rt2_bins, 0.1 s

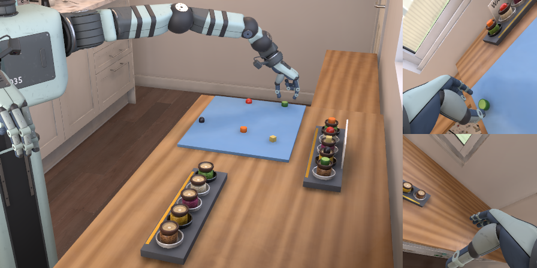R 511 -234 285, 0 0 -100, 100 0 0, 81, tips 13 -10 103, 18 89 104, 3 90 105, -11 90 102. L 409 757 48, 0 0 -100, -88 -47 0, 24, tips 13 -14 105, 12 -65 106, 5 -37 62, -8 -34 55. Base. Camera 1221 -558 639, -61 66 -43, 74 67 0

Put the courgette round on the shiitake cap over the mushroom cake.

0 128 128 128 128 128 128 0 128 128 128 128 128 128 128 128 128 128 128 128 127 127 124 128 128 128 196 128 124 127 129 131 127 128 128 128 128 128 127 128 128 128
